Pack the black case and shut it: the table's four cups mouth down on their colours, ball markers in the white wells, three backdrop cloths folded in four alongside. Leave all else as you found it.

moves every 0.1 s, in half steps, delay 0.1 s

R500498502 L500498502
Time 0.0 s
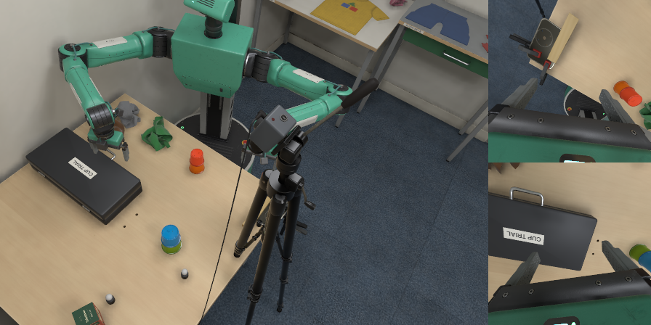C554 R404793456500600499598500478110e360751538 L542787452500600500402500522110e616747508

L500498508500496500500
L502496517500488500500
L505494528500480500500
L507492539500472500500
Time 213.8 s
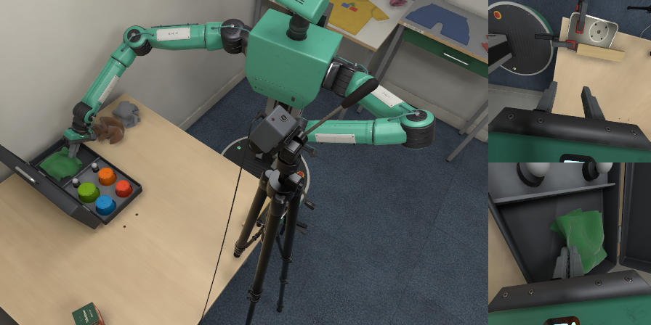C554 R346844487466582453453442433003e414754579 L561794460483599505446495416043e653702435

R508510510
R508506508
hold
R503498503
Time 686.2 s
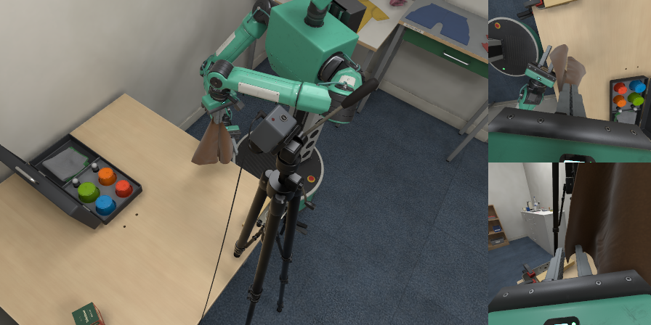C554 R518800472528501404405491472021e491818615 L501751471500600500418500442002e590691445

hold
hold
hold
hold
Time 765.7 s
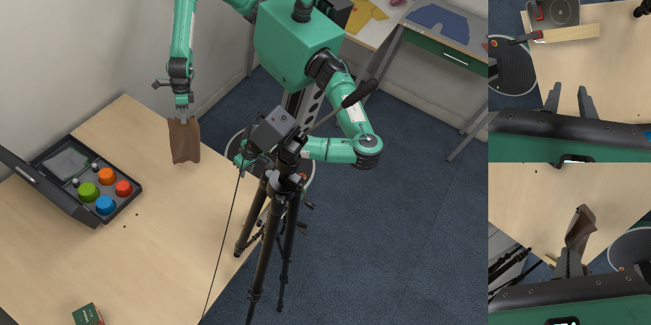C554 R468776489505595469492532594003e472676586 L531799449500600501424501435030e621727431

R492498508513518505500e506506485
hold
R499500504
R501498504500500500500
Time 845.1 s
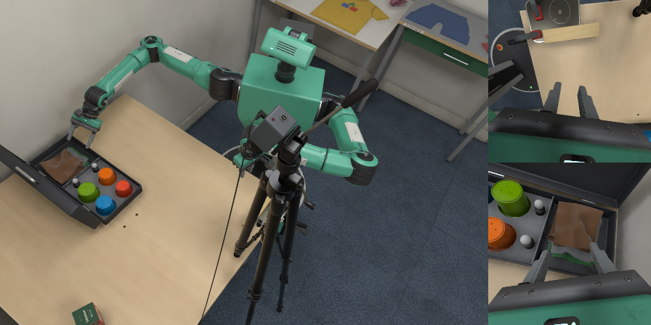C554 R356825492462574445407472526070e423784604 L531799449500600500424501435030e621742424

R501472482508488508500
R500458469512482511494
R497450464516478512488
R496442460517474515500
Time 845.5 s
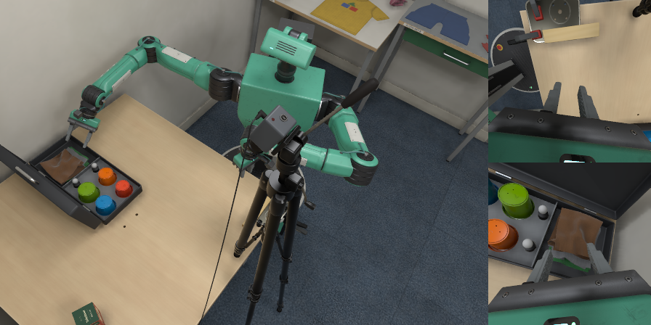C554 R356818486463576446408464512055e419781598 L531799449500600500424501435030e621742424

R496442460517474515494
R496442460515474514500e473496450
R498444460515474514494
R496442458515474516500
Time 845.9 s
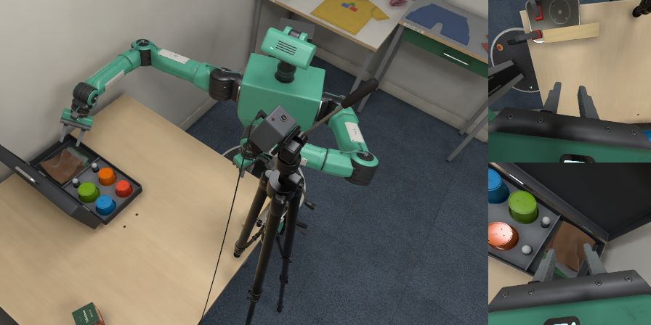C554 R354807477466578448411455490043e414780589 L531799449500600500424501435030e621742424

R496444458516476517494
R496444460517476515500
R496446460515476514497
R493448453513476514500
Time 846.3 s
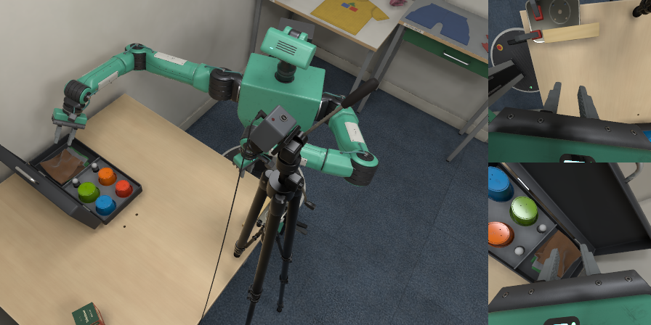C554 R353796468466581452421448469034e409776577 L531799449500600500424501435030e621742424

R491450446511478513500
R486452439510480511500
R485456436510482509496
R486458435510482509500
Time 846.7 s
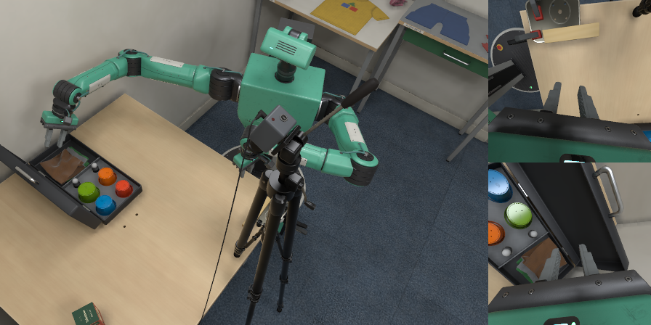C554 R350786456467582453430446453030e405773561 L531799449500600500424501435030e621742424

R486456435510480511500
R485456436510480511500
R485456436510482511497
R486456435510482511500e506468409
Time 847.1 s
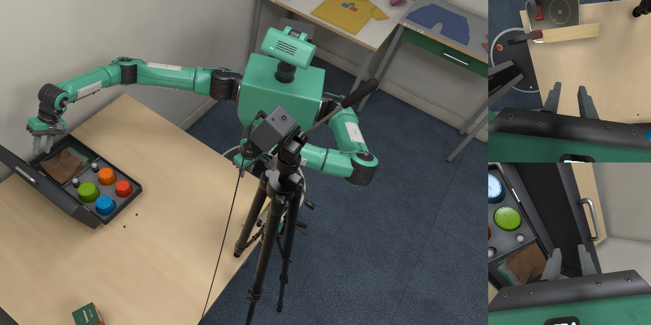C554 R346778442469583455442445440027e404768543 L531799449500600500424501436030e621742424

R486460439510482511500e510462412
R488474450506486510500
R488494464502492507500
R487512478501496502500
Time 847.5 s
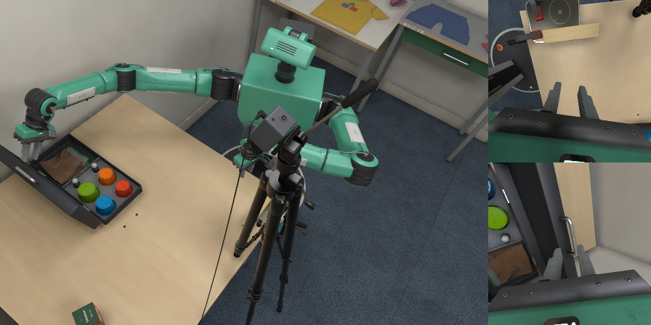C554 R343773431468584456451446432027e406763529 L531799449500600500424501435030e621742424

R489520485
R495520488
R496516491
hold
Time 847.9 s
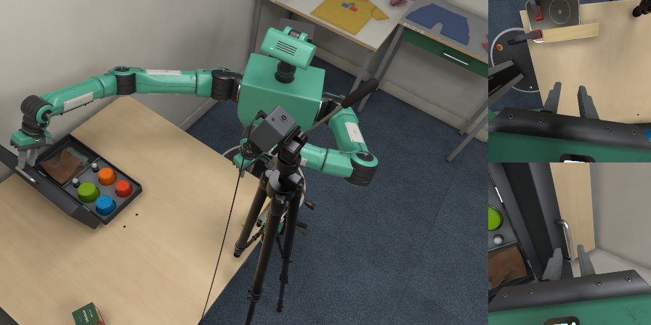C554 R341778428469584456452446431027e406763526 L531799449500600500424501436030e621742424

R502500500
hold
hold
R502502499
R499506496500500500497
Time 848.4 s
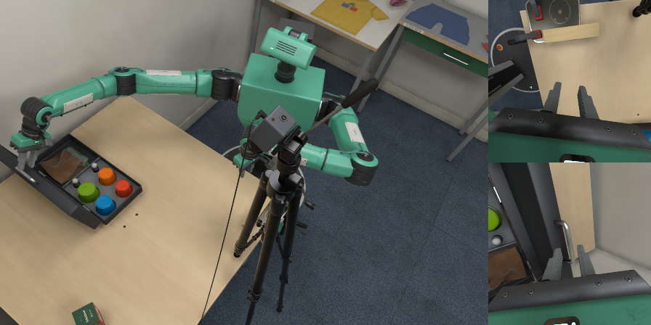C554 R341778428469584456452446431027e406764526 L531799449500600500424501435030e621742424

R496512491
R496516491
R496518491
R494518490498500501500
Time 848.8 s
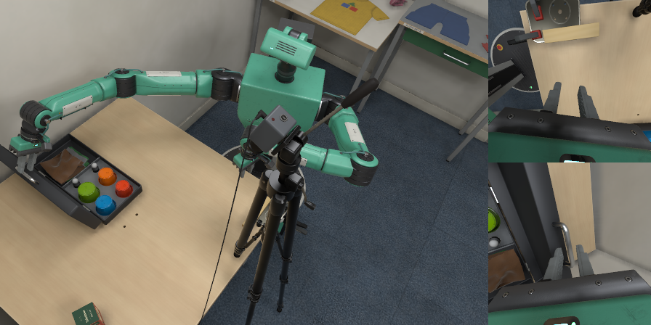C554 R340782426469584456452446431024e407764523 L531799449500600500424501435030e621742424

R494518490
R494518490
R496512491
R500508494
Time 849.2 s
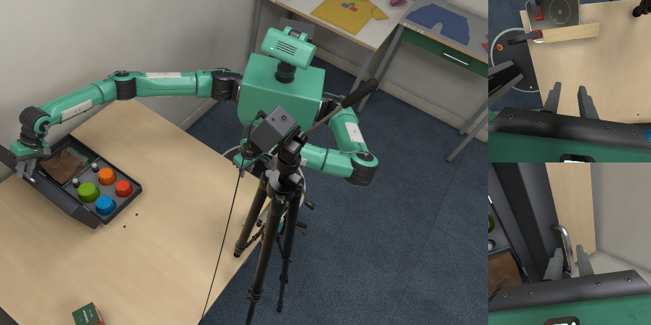C554 R338786423469584455452445431024e407766521 L531799449500600500424501435030e621742424

R500504498
hold
hold
hold
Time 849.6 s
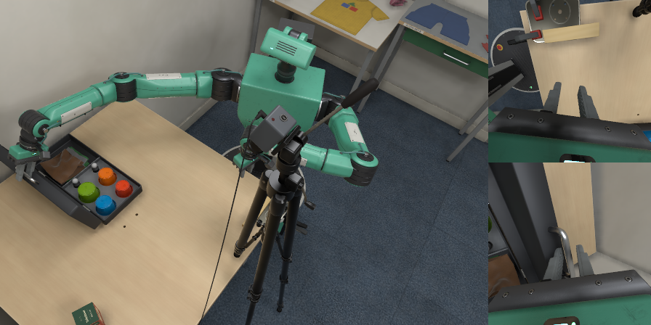C554 R338788422468584455452445431024e407766521 L531799449500600500424501436030e621742424

hold
R503496503500500500492
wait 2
R501496502500500500493
hold
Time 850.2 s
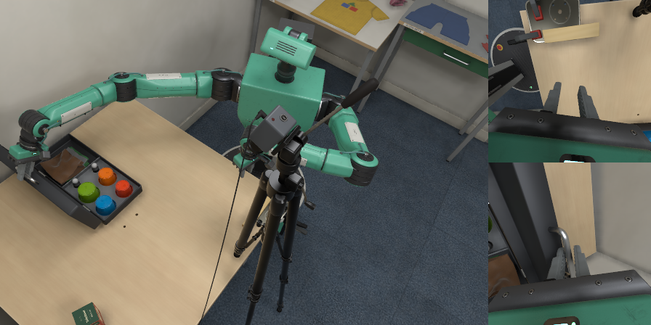C554 R338788422469584455452445431010e407766521 L531799449500600500424501435030e621742424

R502496500500500500496
hold
hold
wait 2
R506492508
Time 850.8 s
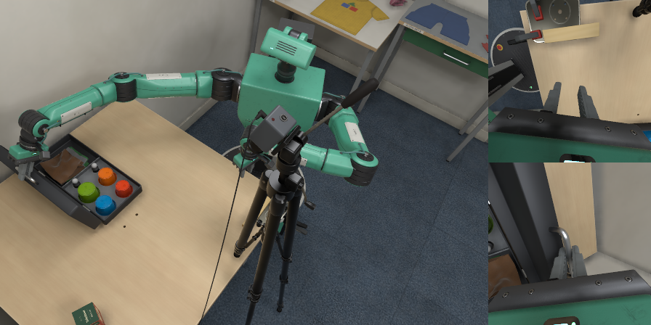C554 R338788423469584456451446431010e407766520 L531799449500600500424501436030e621742424

R512488517
R520484528502498500500
R526484535504498499500
R528484538504498499500
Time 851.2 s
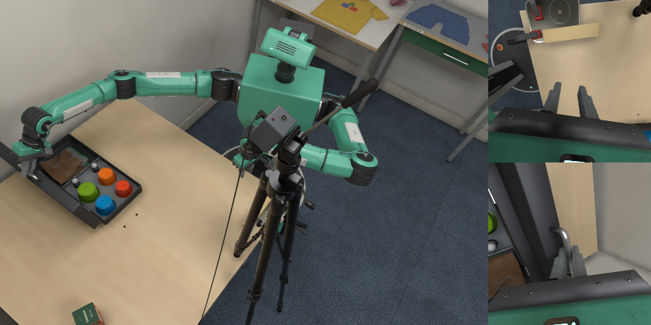C554 R341786427470584456451446431010e406766527 L531799449500600500424501435030e621742424

R526486537504498499500
R526488537506498500500
R528490538
R526492537
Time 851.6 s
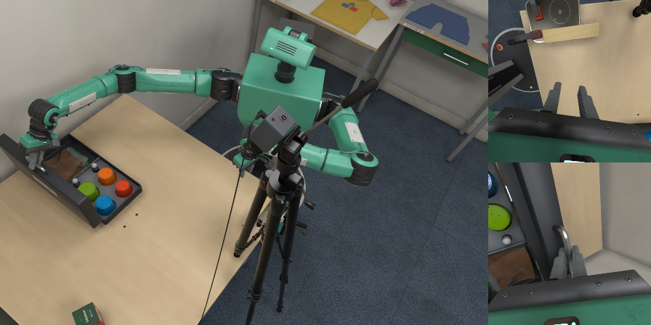C554 R346784434471586457451448430010e405767535 L531799449500600500424501435030e621742424

R526494537
R526496537
R526496537
R526498535500498502500
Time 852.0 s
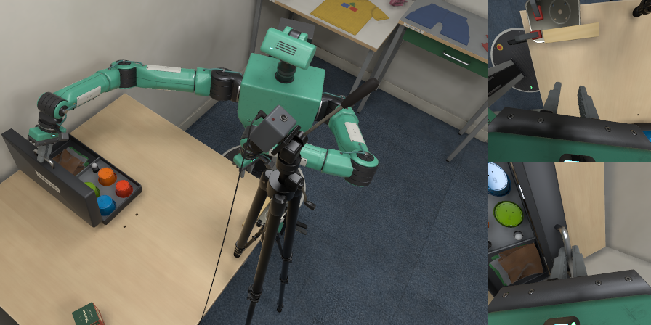C554 R351784441471586457451448430010e404769544 L531799449500600500424501435030e621742424

R526500535
R526502537500500502500
R526504537
R526506535500498502500
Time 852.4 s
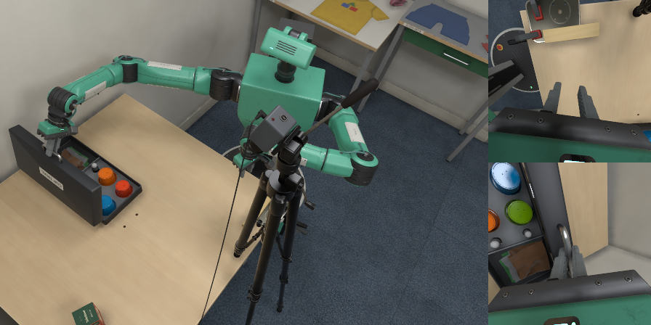C554 R356784449470585456451447431010e404771554 L531799449500600500424501436030e621742424

R524508535500498502500
R524508535
R524510535501500502500
R524512535500500502500
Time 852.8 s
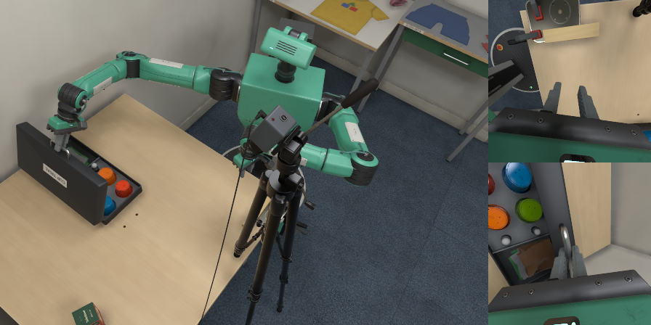C554 R361786456469584455452445431010e405773563 L531799449500600500424501435030e621742424

R523512533
R523514533500498502500
R523516533
R523518533500500502500
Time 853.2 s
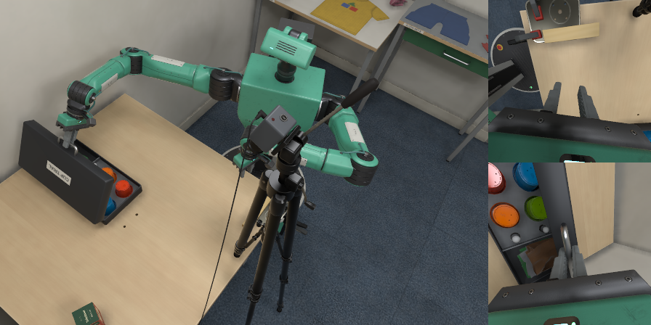C554 R365790462468583454453444432010e407775572 L531799449500600500424501435030e621742424

R521518532e512512534
R521520532500500502500e512512534
R521520530e513512532
R521522530500500502500e513510532
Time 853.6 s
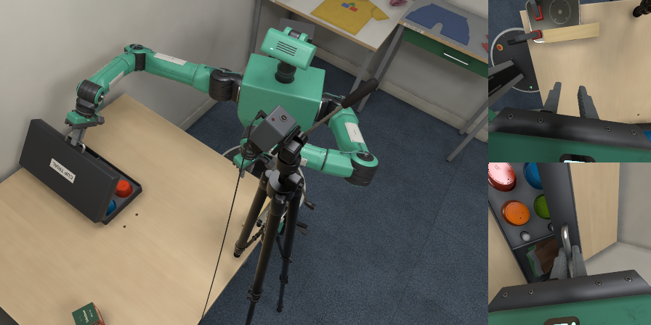C554 R369794468467582453453443433010e410777580 L531799449500600500424501435030e621742424

R519522530
R520524528500498502500
R518524527
R518526527500500502500
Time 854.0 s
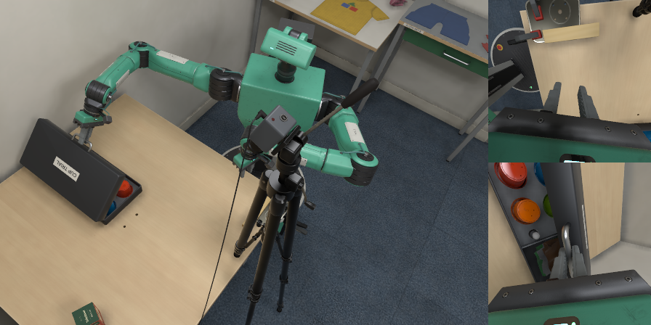C554 R373800474467581452454442433010e413779588 L531799449500600500424501436030e621742424

R518526527500500502500
R516528527498500501500
R516528525
R515530524
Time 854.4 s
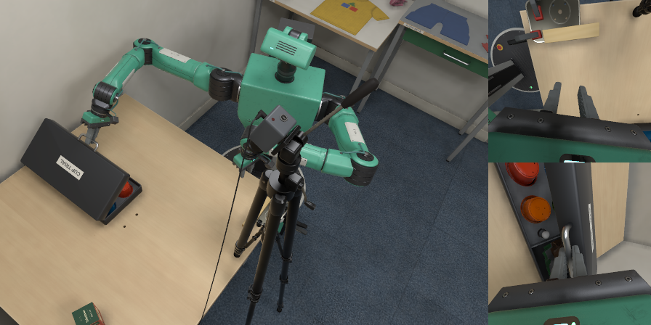C554 R377806479466580451455440434010e417780595 L531799449500600500424501435030e621742424

R515530522500500502500
R513530522e514508520
R513532522500500502500
R512534519498500501500
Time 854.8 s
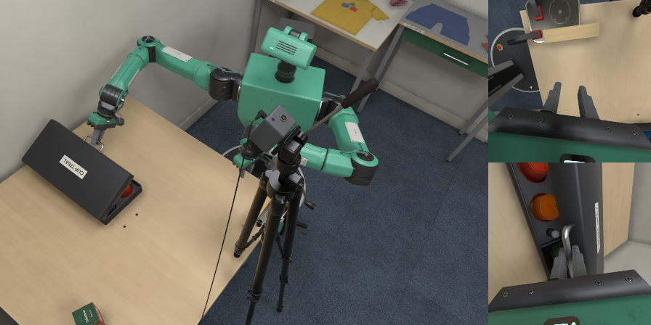C554 R379813483465579450455439435010e420781600 L531799449500600500424501435030e621742424

R512534519
R510534517
R510536517500500502500
R508536516e511504515
